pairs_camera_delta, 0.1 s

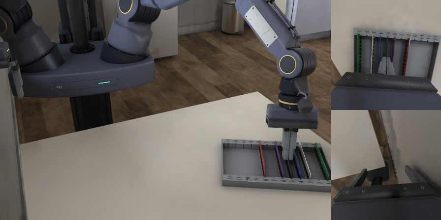R -405 -35 887, 2 86 50, -98 12 -16, 110. L 298 108 919, -1 97 26, -99 -4 11, 0. Camera 598, -2 -86 -50

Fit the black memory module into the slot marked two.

R: position x=+0 y=+0 z=+0 rotation rx=+0.0 ry=+0.0 rz=-0.1 | L: position x=+0 y=-3 z=-2 rotation rx=+0.0 ry=+0.0 rz=-0.1
